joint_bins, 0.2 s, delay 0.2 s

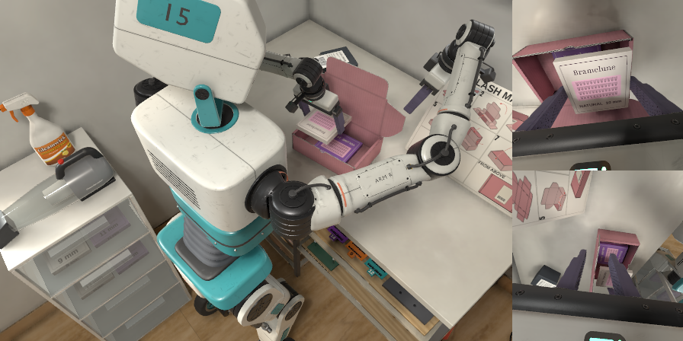R joints 89 27 -61 53 91 -105 -66, 592 -187 261, -3 34 -94, -100 -9 0, 45. L joints 78 19 -79 104 62 -98 86, 477 36 130, 31 2 -95, -8 100 -1, 121. Torso joints 368. Base. Camera -260 -551 1081, 37 50 -78, 72 -69 -9

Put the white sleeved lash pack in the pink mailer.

128 128 128 128 128 128 128 89 124 118 119 112 121 139 127 223 127 128 128 128
